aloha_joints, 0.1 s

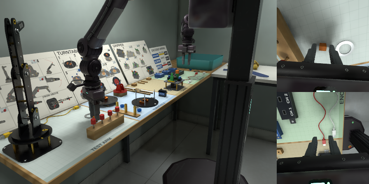R joints 88 84 -121 128 -63 -20 40, 287 -320 131, 0 0 -100, -100 1 0, 29. L joints 78 75 -126 82 -42 3 -11, 358 513 26, 0 0 -100, 94 -35 0, 33. Torso joints 830. Base. Camera -246 1094 387, 53 -79 -30, -84 -55 -1
[1.363, 1.304, -2.200, 1.424, -0.740, 0.058, -0.198, 0.30, 1.543, 1.462, -2.119, 2.236, -1.096, -0.350, 0.703, 0.26, 0.830, 0.000, 0.000, 0.000]

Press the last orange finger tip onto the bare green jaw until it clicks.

[1.340, 1.288, -2.201, 1.407, -0.716, 0.063, -0.191, 0.30, 1.543, 1.463, -2.119, 2.237, -1.096, -0.351, 0.703, 0.26, 0.830, 0.000, 0.000, 0.000]
